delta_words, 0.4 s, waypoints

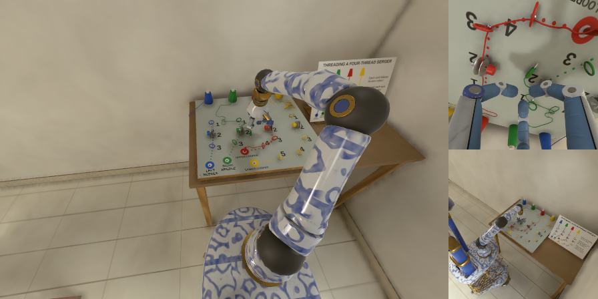R 146 538 591, 0 98 20, -100 -1 5, 21, tips 0 -18 132, 16 9 133, -16 10 133. Base. Head -6 51. Camera 1386, 0 78 62, 100 0 0

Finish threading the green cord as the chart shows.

R down 5 near 1 tipaway 5 ccw 24 tipright 6i500500500m501499500 B500500500 E501500
